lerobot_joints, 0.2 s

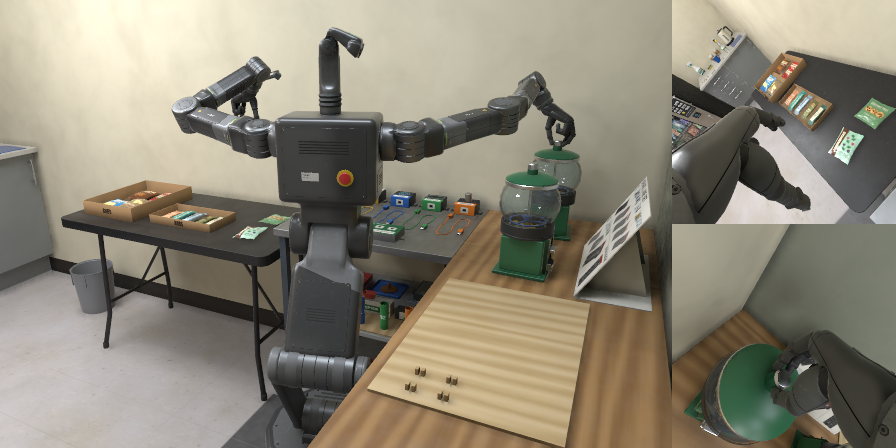R joints 104 57 -91 40 50 -95 74, 477 -701 338, -1 0 -100, -13 -99 0, 21, tips 14 27 124, 25 62 125, 6 63 125, -9 40 60, -21 40 54. L joints 108 68 -79 106 65 -115 82, 429 428 403, 0 0 -100, -54 -84 0, 96, tips 15 12 123, 24 -104 125, 6 -106 125, -10 -40 66, -21 -39 60. Torso joints 388. Base. Camera -1524 -365 718, 92 22 -33, 22 -98 -2
{"right_j1.pos": 104.5, "right_j2.pos": 57.0, "right_j3.pos": -91.1, "right_j4.pos": 40.1, "right_j5.pos": 49.8, "right_j6.pos": -94.8, "right_j7.pos": 74.1, "right_grip.pos": 22, "right_thumb_x.pos": 13.8, "right_thumb_y.pos": 26.9, "right_thumb_z.pos": 124.0, "right_index_x.pos": 25.2, "right_index_y.pos": 62.2, "right_index_z.pos": 125.4, "right_middle_x.pos": 5.9, "right_middle_y.pos": 63.2, "right_middle_z.pos": 125.1, "right_ring_x.pos": -9.4, "right_ring_y.pos": 39.9, "right_ring_z.pos": 60.4, "right_little_x.pos": -21.1, "right_little_y.pos": 39.7, "right_little_z.pos": 54.4, "left_j1.pos": 108.5, "left_j2.pos": 67.9, "left_j3.pos": -78.9, "left_j4.pos": 106.3, "left_j5.pos": 64.5, "left_j6.pos": -115.2, "left_j7.pos": 81.8, "left_grip.pos": 100, "left_thumb_x.pos": 15.4, "left_thumb_y.pos": 12.3, "left_thumb_z.pos": 122.7, "left_index_x.pos": 23.7, "left_index_y.pos": -104.2, "left_index_z.pos": 124.8, "left_middle_x.pos": 6.0, "left_middle_y.pos": -106.0, "left_middle_z.pos": 124.9, "left_ring_x.pos": -9.8, "left_ring_y.pos": -40.4, "left_ring_z.pos": 65.7, "left_little_x.pos": -21.4, "left_little_y.pos": -38.7, "left_little_z.pos": 59.9, "t1.pos": 387.8, "forward.pos": 0.0, "left.pos": 0.0, "turn_left.pos": 0.0}

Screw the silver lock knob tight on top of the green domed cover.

{"right_j1.pos": 104.4, "right_j2.pos": 54.7, "right_j3.pos": -90.9, "right_j4.pos": 36.0, "right_j5.pos": 49.2, "right_j6.pos": -96.3, "right_j7.pos": 76.1, "right_grip.pos": 6, "right_thumb_x.pos": 16.5, "right_thumb_y.pos": 48.7, "right_thumb_z.pos": 117.2, "right_index_x.pos": 22.3, "right_index_y.pos": 49.3, "right_index_z.pos": 121.0, "right_middle_x.pos": 5.6, "right_middle_y.pos": 52.8, "right_middle_z.pos": 120.8, "right_ring_x.pos": -9.4, "right_ring_y.pos": 40.9, "right_ring_z.pos": 57.4, "right_little_x.pos": -21.1, "right_little_y.pos": 40.7, "right_little_z.pos": 52.4, "left_j1.pos": 108.5, "left_j2.pos": 68.1, "left_j3.pos": -78.8, "left_j4.pos": 106.6, "left_j5.pos": 64.6, "left_j6.pos": -115.3, "left_j7.pos": 81.8, "left_grip.pos": 100, "left_thumb_x.pos": 15.4, "left_thumb_y.pos": 12.4, "left_thumb_z.pos": 122.7, "left_index_x.pos": 23.8, "left_index_y.pos": -105.9, "left_index_z.pos": 124.0, "left_middle_x.pos": 6.0, "left_middle_y.pos": -106.2, "left_middle_z.pos": 124.9, "left_ring_x.pos": -9.8, "left_ring_y.pos": -40.5, "left_ring_z.pos": 65.3, "left_little_x.pos": -21.3, "left_little_y.pos": -38.6, "left_little_z.pos": 59.8, "t1.pos": 387.8, "forward.pos": 0.0, "left.pos": 0.0, "turn_left.pos": 0.0}
